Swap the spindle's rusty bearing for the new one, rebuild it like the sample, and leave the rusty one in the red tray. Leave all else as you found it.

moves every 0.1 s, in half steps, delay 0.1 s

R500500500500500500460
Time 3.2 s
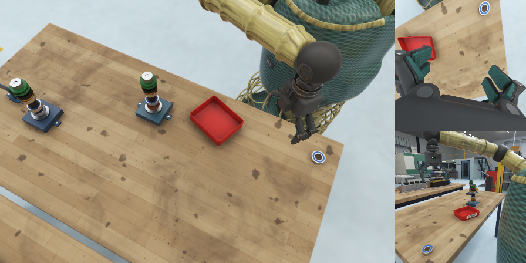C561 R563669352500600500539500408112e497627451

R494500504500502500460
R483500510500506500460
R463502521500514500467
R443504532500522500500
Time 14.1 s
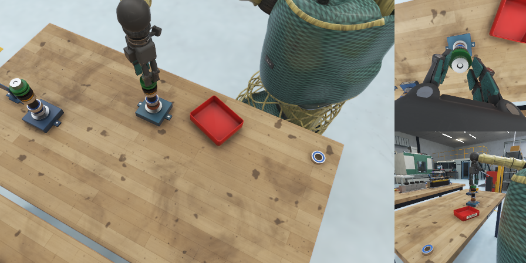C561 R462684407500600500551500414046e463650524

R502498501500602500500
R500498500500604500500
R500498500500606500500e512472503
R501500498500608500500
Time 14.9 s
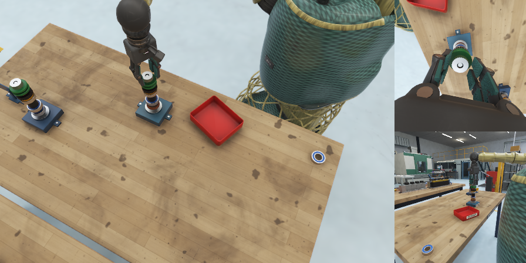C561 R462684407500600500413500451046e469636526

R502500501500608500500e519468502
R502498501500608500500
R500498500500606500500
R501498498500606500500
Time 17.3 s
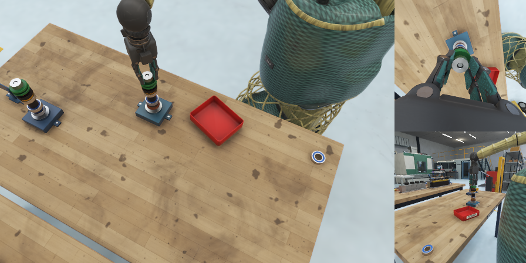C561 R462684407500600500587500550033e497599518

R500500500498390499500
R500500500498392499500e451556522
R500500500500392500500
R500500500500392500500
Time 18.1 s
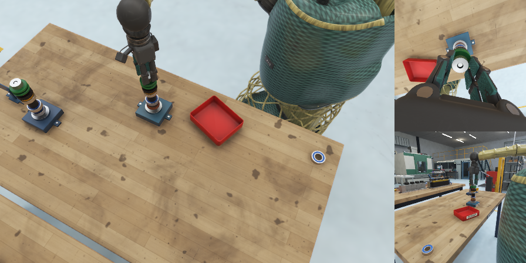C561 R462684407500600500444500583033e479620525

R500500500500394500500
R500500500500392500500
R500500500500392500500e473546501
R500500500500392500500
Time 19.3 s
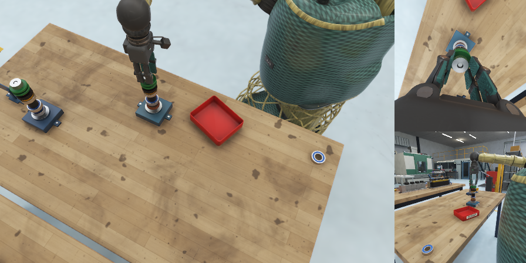C561 R462684407500600500489500401033e465645525

R500500500500398500500
R501500498500396500500e488534493
R501500498500396500500
R501500498500408500500
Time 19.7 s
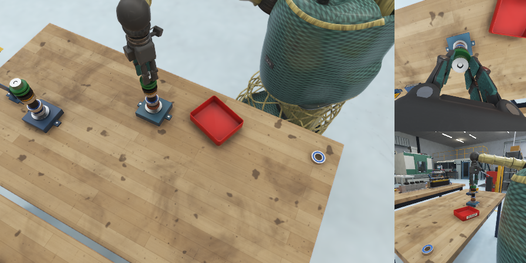C561 R462684407500600500562500421033e463652524

R501500498500428500500
R501500498500450500500
R501500498500476500500
hold
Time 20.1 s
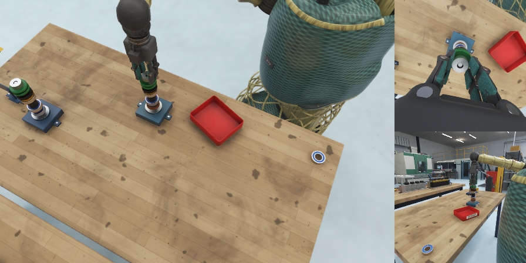C561 R462684407500600500594500466033e461656523

hold
R501500498500522500512
R501500498500548500500
R500500500500574500500e505486504
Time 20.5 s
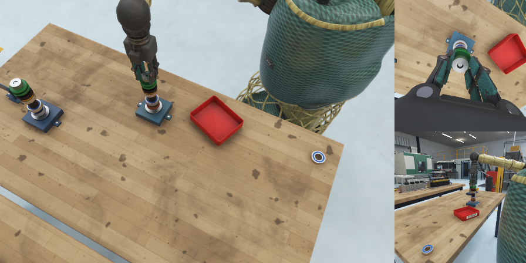C561 R462684407500600500593500463037e461655523

R502500501500594500500
R502500501500602500500
R500498500500602500500
R500498500500602500500e510474507
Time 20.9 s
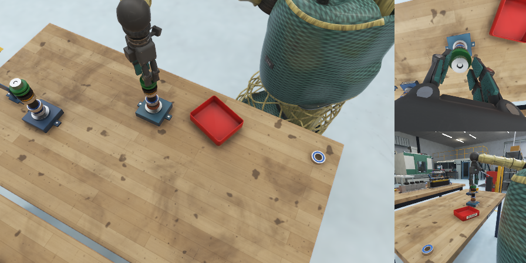C561 R462684407500600500551500414046e463650524

R500500500500602500500
R500500500500604500500
R501498498500606500500
R500498500500608500500e514470504
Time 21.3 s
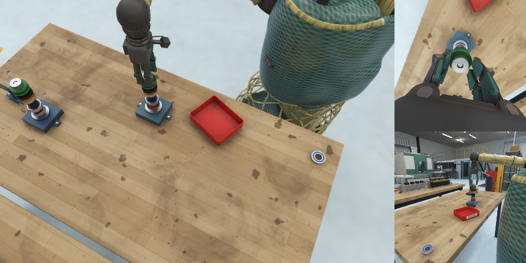C561 R462684407500600500476500403046e466644525

R500498500499608502500
R502500501500608500500
R503498499500608500500
R501498498500608500500
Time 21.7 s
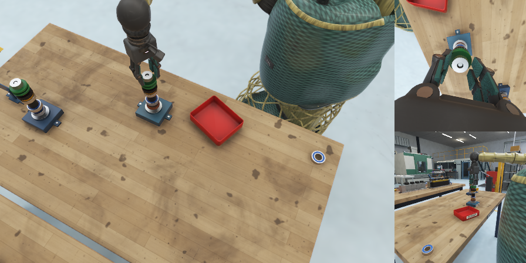C561 R462684407500600500413500451046e469636526

R500500500500606500500
R500498500500606500500e519466502
R500498500499608502500
R500500500500608500500
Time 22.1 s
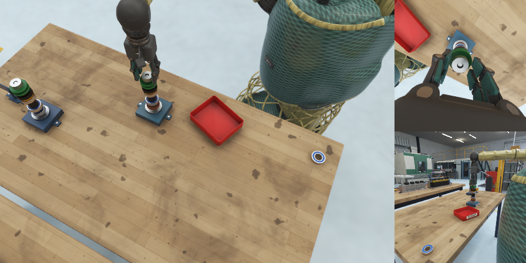C561 R462684407500600500404500529046e474628526

R502498501500608500500
R500498500500608500500
R500500500500608500500
R500500500500608500500e532460492
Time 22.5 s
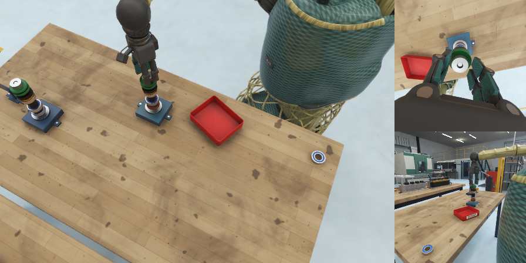C561 R462684407500600500456500590046e480619525

R500498500500606500500
R500498500500606500500
R501498498502608501500
R503498499502608501500
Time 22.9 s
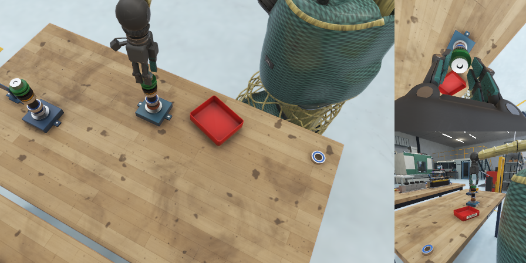C561 R462684407501600500535500594046e487609523

R501500498499608502500
R500500500499608502500
R500498500500606500500e548456475
R500498500500590500500
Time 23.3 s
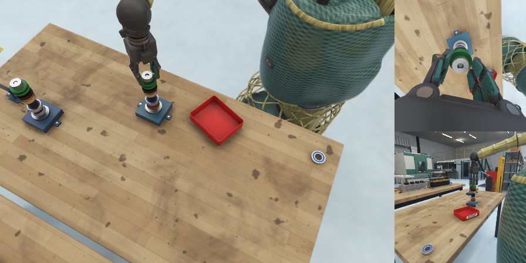C561 R462684407500600500592500538046e498598518

R499498502500568500460
R500500500500524500460
R500500500500476500460
R498500499500436500490
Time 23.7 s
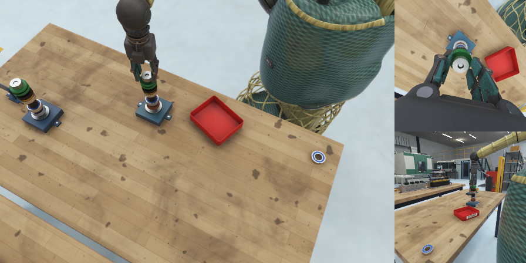C561 R462684407500600500600500491034e505593514

R500500500500408500490
R500500500500394500490
R500500500500390500500
R500500500500390500500
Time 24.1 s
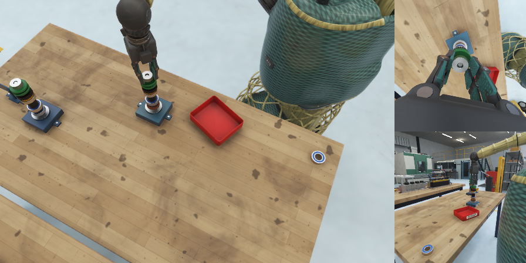C561 R462684407500600500586500550034e496600519

R500500500500392500500
R500500500500392500500
R500500500500392500500
R500498500501392498500
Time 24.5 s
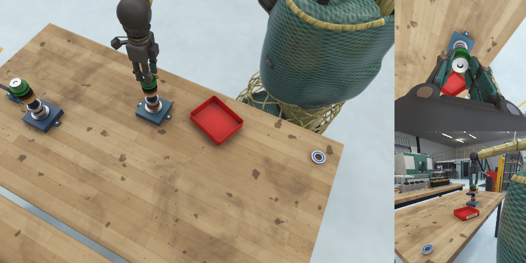C561 R462683407499600500522500598033e486610523

R500498500501392498500e460552511
R500498500500394500500
R500498500500394500500
R500498500501392498500
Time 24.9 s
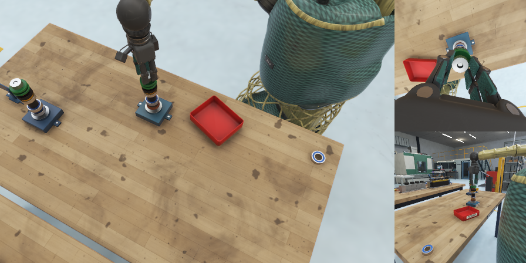C561 R462683407499600500444500583033e478621526

R500498500500392500500
R500498500500392500500
R500496500500392500500
R500496500500392500500e476544500
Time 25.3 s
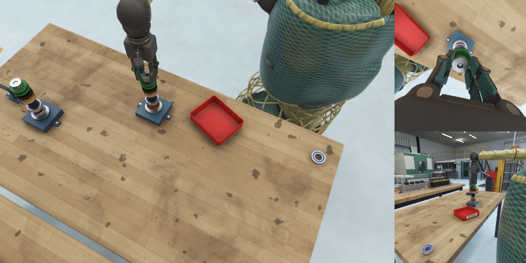C561 R462683407500600500401500517033e473629526

R500496500500392500500
R500496500500392500500
R500496500500392500500
R500496500500392500500
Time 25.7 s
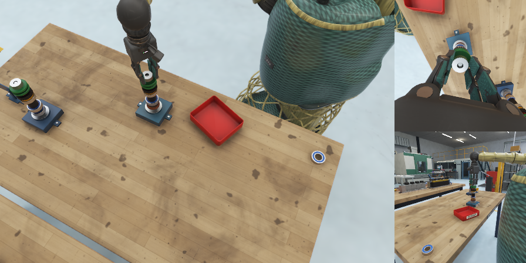C561 R462683407500600500420500440033e468638526

R500496500500392500500
R500494500500394500500e485534494
R500494500500396500500
R500494500500398500500
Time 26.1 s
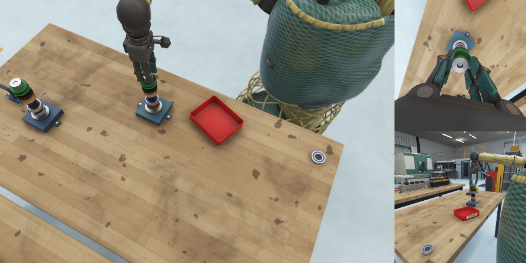C561 R462683407500600500489500401033e465646525

R500494500500398500500
R501494498500398500500
R501494498500398500500e489530491
R501494498500406500500
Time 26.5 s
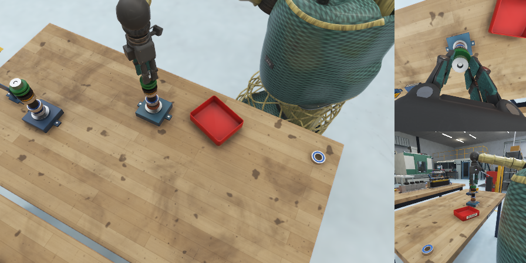C561 R462683407500600500561500421033e463652524

R501494498500426500500
R501494498499452502500
R501494498499478502500
hold
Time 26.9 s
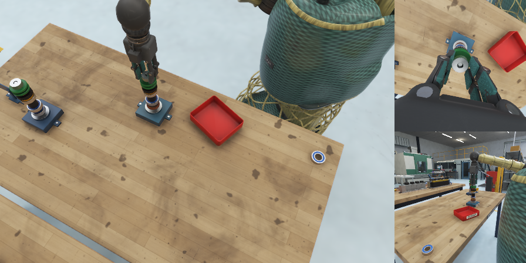C561 R462683407500600500594500465033e461656523

hold
R501494498500522500512
R501494498500548500500e516454509
R501496498499574502500
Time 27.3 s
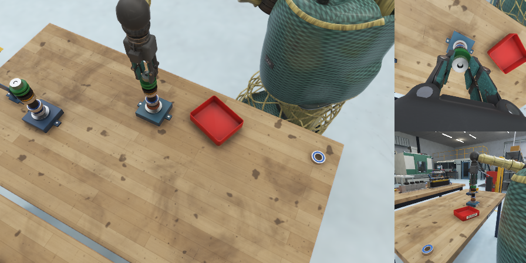C561 R462683407500600500593500462036e461656523

R504498502499594502500
R500502500500602500500
R500500500500602500500
R503498499500604500500
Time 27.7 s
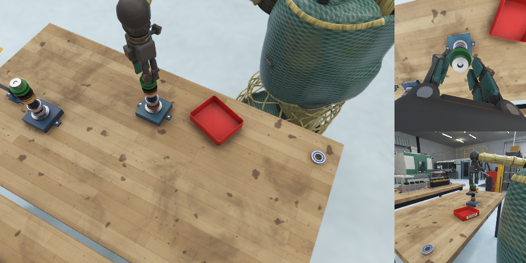C561 R462683407500600500551500414046e465646525

R503498499500606500500
R498500499500608500500
R500500500500608500500
R500498500500608500500
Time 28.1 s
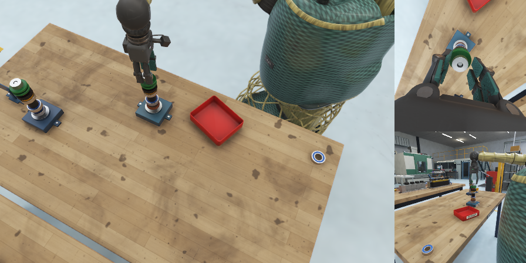C561 R462683407500600501474501403046e468638526

R502500501500606500500
R501500498499606502500
R501500498499608502500
R500500500500608500500e522466501
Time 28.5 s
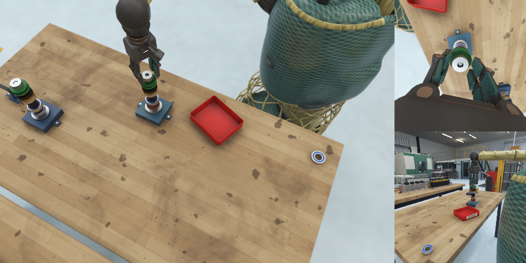C561 R462683407500600500412500452046e473630526

R500500500498608499500
R499500502500608500500
R502498501500606500500
R503498499500602500500
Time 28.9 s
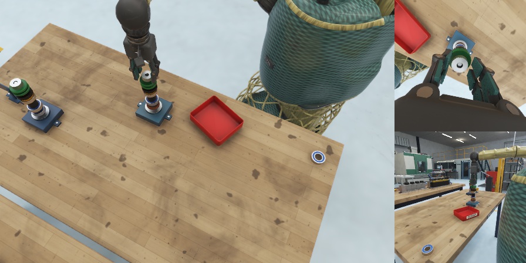C561 R462683407500600500405500532046e478621526

R500500500500594500500e517476496
R500500500500594500500
R500500500500600500500
R501498498499604502500
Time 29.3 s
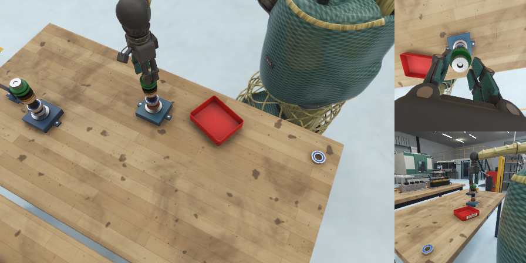C561 R462683407501600500452500587046e483615525

R501498498500608500500e537458486
R499500502500608500500
R499500502500608500500
R503498499500608500500
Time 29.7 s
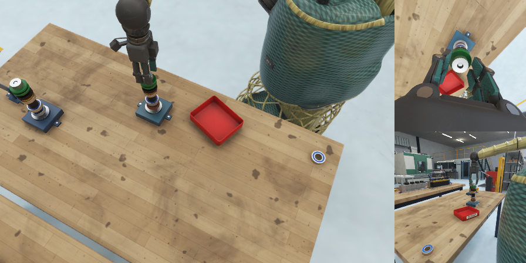C561 R462683407500600500529500596046e491605521

R501498498502606501500
R500500500502606501500
R500500500500608500500
R500500500500598500500
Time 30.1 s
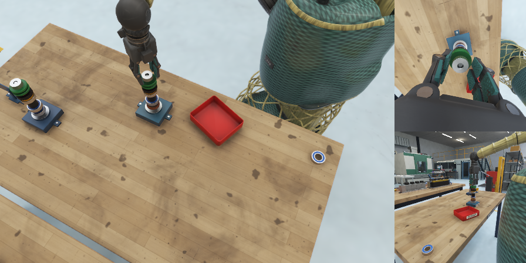C561 R462683407500600500590500544046e502594515

R500500500499576502500
R500500500499538502460
R502498501500490500460
R499500502500448500460
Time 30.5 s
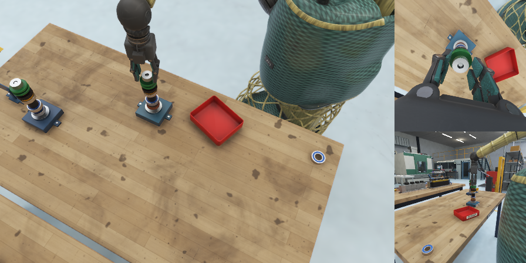C561 R462683407500600500600500491042e512588510

R498500499500416500490
R498500499500396500490
R500500500500390500490
R500500500500390500500
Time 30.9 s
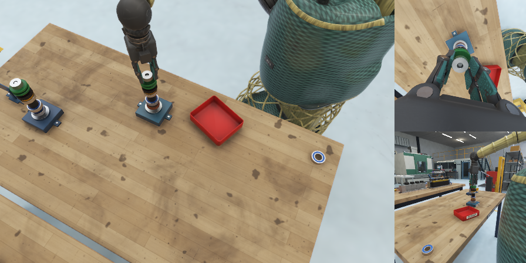C561 R462683407500600500589500545034e503594515

R500498500501392498500
R500498500501392498500
R500498500501392498500
R500498500500392500500
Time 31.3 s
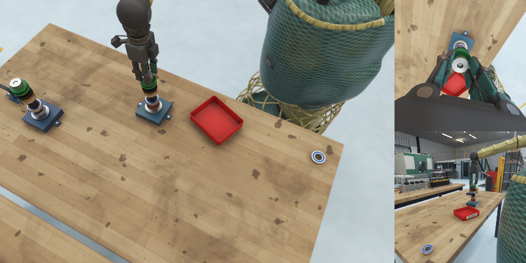C561 R462683407500600500528500596034e491605521

R500498500500392500500
R500498500501392498500
R500498500501392498500
R500498500500392500500
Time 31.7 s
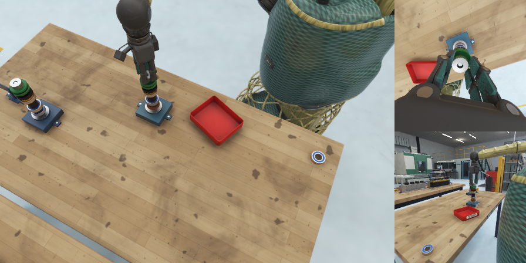C561 R462683407500600500450500586034e482615525

R502498501500392500500
R502496501500392500500
R500496500500392500500
R500496500500392500500
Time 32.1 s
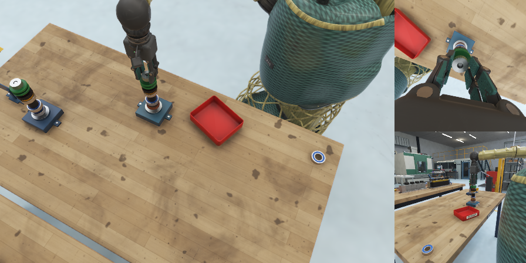C561 R462683407500600500403500522034e476625526

R500496500500394500500e475544502
R500496500500394500500
R500496500500392500500
R500496500500392500500
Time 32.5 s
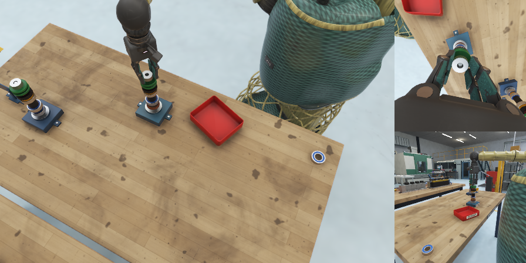C561 R462683407500600500417500445034e471634526

R500494500500392500500
R500494500500392500500
R500494500500392500500
R500494500500394500500e485536495
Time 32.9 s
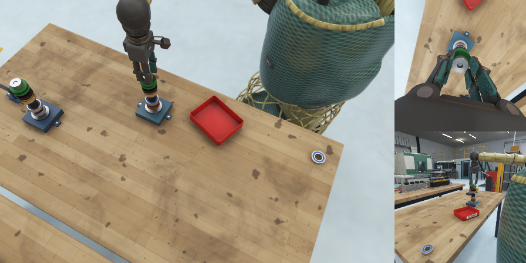C561 R462683407500600500483500401034e467641526

R500494500500396500500
R500494500500396500500
R501494498500396500500
R501492498500404500500
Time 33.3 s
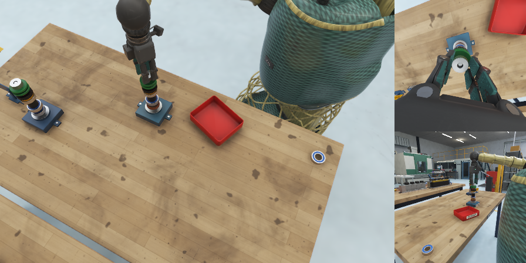C561 R462683407500600500558500419034e464649525

R501492498500422500500
R501492498497446501500
R501492498497472501500
hold
